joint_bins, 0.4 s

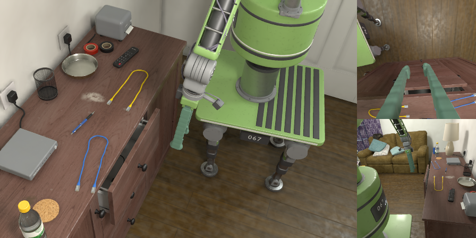R joints -73 62 80 -11 38 87, 294 619 252, 12 -3 -99, 8 100 -2, 51. Torso joints 43. Camera 166 1529 1336, 10 -67 -74, -97 -22 7

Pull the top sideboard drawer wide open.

138 173 72 121 138 127 86 128
